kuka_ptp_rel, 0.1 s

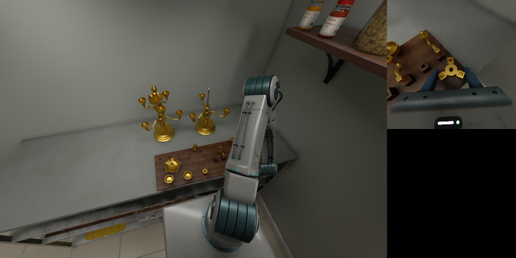R joints 30 55 -31 140 150 61 25, 324 -343 29, 53 -39 -75, -60 -80 0, 64. Torso joints 605. Base. Camera 0 131 784, 65 -16 -75, -24 -97 0

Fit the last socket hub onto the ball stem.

GRIP(51.2)
